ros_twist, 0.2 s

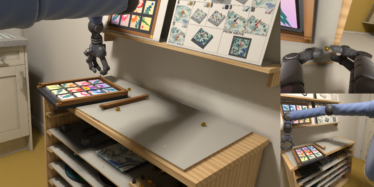R 969 128 50, 25 10 -96, 19 97 15, 19, tips 0 -22 158, 15 20 160, -15 20 160. Base. Camera -245 -902 493, 80 50 -33, 55 -83 7

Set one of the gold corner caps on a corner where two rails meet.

twist: {linear: {x: 0.073, y: -0.005, z: -0.041}, angular: {x: 0.00, y: -0.01, z: -0.03}}
gripper: {position: 0.020}
thumb: {thumb_x: 0.000, thumb_y: 0.000, thumb_z: 0.000}
index: {index_x: 0.000, index_y: 0.000, index_z: 0.000}
middle: {middle_x: 0.000, middle_y: 0.000, middle_z: 0.000}
cmd_vel: {linear: {x: 0.000, y: 0.000}, angular: {z: 0.00}}
